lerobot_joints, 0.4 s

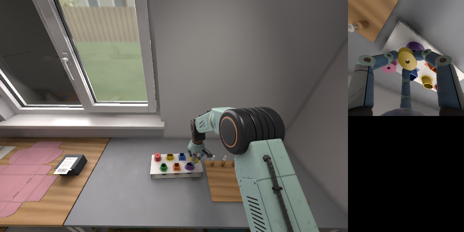R joints -11 44 86 -1 46 -90, 554 107 130, -1 0 -100, -20 98 0, 36, tips 0 -25 146, 22 13 146, -24 14 146. Torso joints 310. Base. Camera 57 213 799, 81 3 -58, 4 -100 0
{"j1.pos": -10.8, "j2.pos": 43.7, "j3.pos": 85.8, "j4.pos": -1.3, "j5.pos": 46.1, "j6.pos": -89.9, "grip.pos": 25, "thumb_x.pos": 0.0, "thumb_y.pos": -24.8, "thumb_z.pos": 145.8, "index_x.pos": 22.3, "index_y.pos": 12.6, "index_z.pos": 146.2, "middle_x.pos": -23.9, "middle_y.pos": 13.7, "middle_z.pos": 145.9, "t1.pos": 310.3, "forward.pos": 0.0, "left.pos": 0.0, "turn_left.pos": 0.0}

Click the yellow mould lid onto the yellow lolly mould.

{"j1.pos": -18.3, "j2.pos": 49.9, "j3.pos": 70.5, "j4.pos": -1.6, "j5.pos": 55.1, "j6.pos": -97.6, "grip.pos": 15, "thumb_x.pos": 0.0, "thumb_y.pos": -19.5, "thumb_z.pos": 143.9, "index_x.pos": 12.7, "index_y.pos": 6.7, "index_z.pos": 142.5, "middle_x.pos": -16.9, "middle_y.pos": 9.7, "middle_z.pos": 143.0, "t1.pos": 310.3, "forward.pos": -0.2, "left.pos": 0.1, "turn_left.pos": 0.0}
